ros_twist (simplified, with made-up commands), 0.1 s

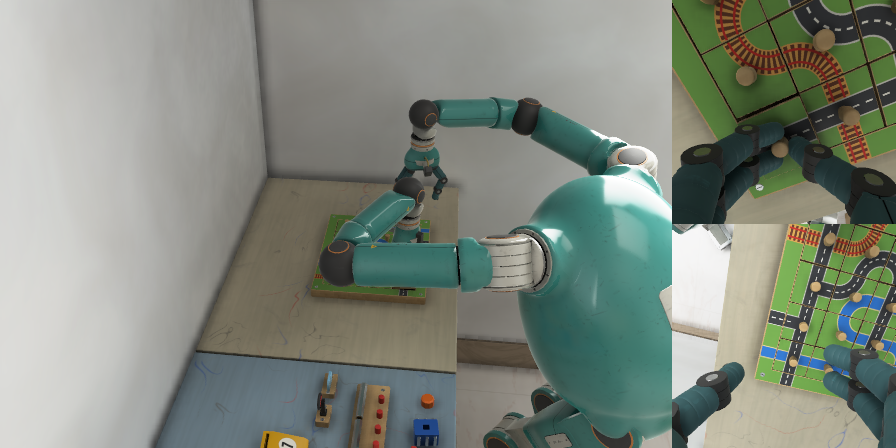R 525 -3 153, -1 -1 -100, 54 84 -1, 60, tips 0 -39 145, 12 38 146, -12 38 146. L 426 154 41, 0 1 -100, 23 -97 -1, 2, tips 0 11 145, 12 -8 147, -12 -8 146. Base. Camera -578 1251 1199, 62 -54 -56, -67 -74 -2

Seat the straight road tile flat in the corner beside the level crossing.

right_twist: {linear: {x: 0.000, y: 0.000, z: 0.000}, angular: {x: 0.00, y: 0.00, z: 0.00}}
right_gripper: {position: 0.060}
right_thumb: {thumb_x: 0.000, thumb_y: 0.000, thumb_z: 0.000}
right_index: {index_x: 0.000, index_y: 0.000, index_z: 0.000}
right_middle: {middle_x: 0.000, middle_y: 0.000, middle_z: 0.000}
left_twist: {linear: {x: -0.004, y: -0.008, z: -0.024}, angular: {x: 0.00, y: 0.00, z: 0.00}}
left_gripper: {position: 0.000}
left_thumb: {thumb_x: 0.000, thumb_y: 0.000, thumb_z: 0.000}
left_index: {index_x: 0.000, index_y: 0.000, index_z: 0.000}
left_middle: {middle_x: 0.000, middle_y: 0.000, middle_z: 0.000}
cmd_vel: {linear: {x: 0.000, y: 0.000}, angular: {z: 0.00}}
